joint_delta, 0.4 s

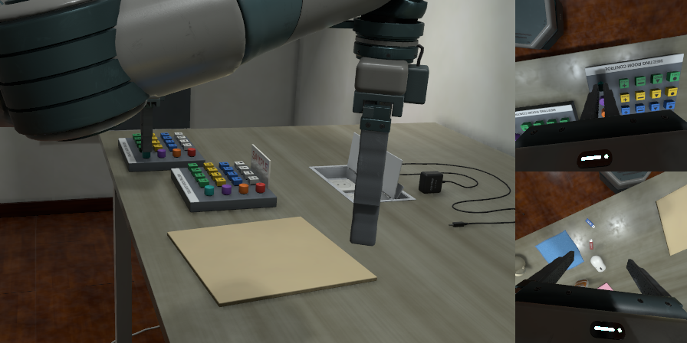R joints 104 44 -87 80 -82 104 -126, 673 -342 282, 0 0 -100, 29 96 0, 128. L joints 68 102 -82 109 89 -76 21, 350 655 58, 0 0 -100, -23 97 0, 11. Torso joints 611. Base. Camera 491 -1001 534, 9 95 -31, 100 -7 5

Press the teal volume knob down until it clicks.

R501501500502500500501500 L550536539518528415481554 B500500500
